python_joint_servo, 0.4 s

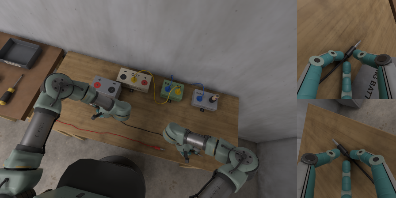R joints 92 44 -124 118 -155 130 130, 376 -385 21, -11 -67 -73, 12 73 -68, 20, tips 0 -23 146, 14 8 147, -14 8 147. L joints 95 9 -126 100 -141 119 130, 473 183 20, 14 67 -73, 15 71 68, 20, tips 0 23 147, 13 -7 146, -14 -7 146. Torso joints 373. Base. Camera 232 -69 898, 39 -1 -92, 24 -96 11
right.servo_j([1.605, 0.770, -2.166, 2.068, -2.702, 2.274, 2.276])
right.gripper.move(0.020)
right.move_thumb(0.000, -0.023, 0.146)
right.move_index(0.014, 0.008, 0.147)
right.move_middle(-0.014, 0.008, 0.147)
left.servo_j([1.649, 0.162, -2.202, 1.748, -2.455, 2.080, 2.266])
left.gripper.move(0.020)
left.move_thumb(0.000, 0.023, 0.147)
left.move_index(0.013, -0.007, 0.146)
left.move_middle(-0.014, -0.007, 0.146)
torso.move(0.373)
base.move(0.000, 0.000, 0.000)

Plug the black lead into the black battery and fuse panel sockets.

right.servo_j([1.591, 0.775, -2.168, 2.056, -2.709, 2.261, 2.277])
right.gripper.move(0.021)
right.move_index(0.014, 0.009, 0.147)
right.move_middle(-0.013, 0.010, 0.147)
left.servo_j([1.638, 0.163, -2.209, 1.733, -2.458, 2.073, 2.264])
left.gripper.move(0.023)
left.move_index(0.015, -0.011, 0.149)
left.move_middle(-0.014, -0.011, 0.149)
